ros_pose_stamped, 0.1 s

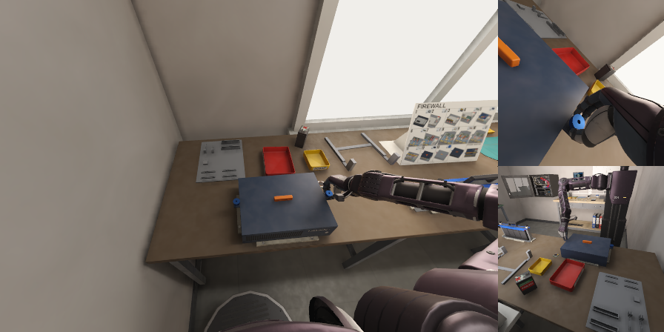R 416 -394 103, -1 0 -100, 100 -3 -1, 18, tips 12 24 104, 20 55 105, 5 54 105, -8 34 53, -18 33 48. Base. Head -12 48. Camera 127 -21 660, 66 -14 -74, -21 -98 0
pose: {position: {x: 0.4155, y: -0.3942, z: 0.1031}, orientation: {x: -0.718, y: -0.697, z: 0.003, w: 0.003}}
gripper: {position: 0.0178}
thumb: {thumb_x: 0.0121, thumb_y: 0.0238, thumb_z: 0.1040}
index: {index_x: 0.0204, index_y: 0.0546, index_z: 0.1053}
middle: {middle_x: 0.0049, middle_y: 0.0539, middle_z: 0.1051}
ring: {ring_x: -0.0084, ring_y: 0.0338, ring_z: 0.0529}
little: {little_x: -0.0176, little_y: 0.0330, little_z: 0.0480}
base: {forward: 0.0000, left: 0.0000, turn_left: 0.000}
head: {pan: -0.211, tilt: 0.837}

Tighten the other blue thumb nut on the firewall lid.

pose: {position: {x: 0.4164, y: -0.3939, z: 0.1027}, orientation: {x: -0.826, y: -0.563, z: -0.001, w: 0.000}}
gripper: {position: 0.0028}
thumb: {thumb_x: 0.0145, thumb_y: 0.0382, thumb_z: 0.0996}
index: {index_x: 0.0192, index_y: 0.0472, index_z: 0.1034}
middle: {middle_x: 0.0050, middle_y: 0.0473, middle_z: 0.1024}
ring: {ring_x: -0.0084, ring_y: 0.0338, ring_z: 0.0509}
little: {little_x: -0.0168, little_y: 0.0330, little_z: 0.0468}
base: {forward: -0.0001, left: 0.0000, turn_left: 0.000}
